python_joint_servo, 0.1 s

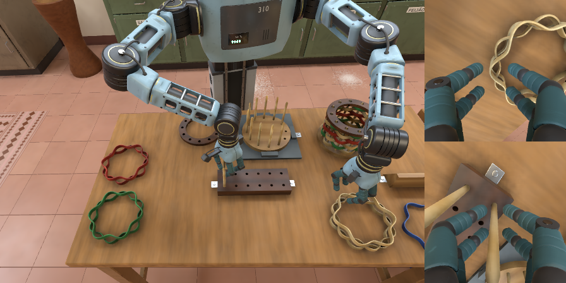R joints 92 42 -113 107 -96 69 43, 436 -153 55, 0 0 -100, -92 -39 0, 19, tips 19 -18 131, 19 18 131, -19 18 131, -19 -17 131. L joints 87 16 -107 47 -80 75 48, 612 164 77, 0 0 -100, 95 32 0, 31, tips 19 24 131, 19 -23 131, -19 -23 131, -19 23 131. Torso joints 727. Base. Camera 894 -263 742, -64 9 -76, 20 98 -5
right.servo_j([1.600, 0.726, -1.974, 1.868, -1.673, 1.197, 0.755])
right.gripper.move(0.019)
right.move_thumb(0.019, -0.018, 0.131)
right.move_index(0.019, 0.018, 0.131)
right.move_middle(-0.019, 0.018, 0.131)
right.move_ring(-0.019, -0.017, 0.131)
left.servo_j([1.519, 0.285, -1.866, 0.822, -1.392, 1.311, 0.842])
left.gripper.move(0.031)
left.move_thumb(0.019, 0.024, 0.131)
left.move_index(0.019, -0.023, 0.131)
left.move_middle(-0.019, -0.023, 0.131)
left.move_ring(-0.019, 0.023, 0.131)
torso.move(0.727)
base.move(0.000, 0.000, 0.000)

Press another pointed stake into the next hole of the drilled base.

right.servo_j([1.598, 0.723, -1.974, 1.865, -1.673, 1.197, 0.755])
right.gripper.move(0.020)
right.move_thumb(0.019, -0.019, 0.131)
right.move_middle(-0.019, 0.017, 0.131)
left.move_thumb(0.019, 0.023, 0.131)
left.move_index(0.019, -0.024, 0.131)
left.move_middle(-0.019, -0.024, 0.131)
left.move_ring(-0.019, 0.024, 0.131)
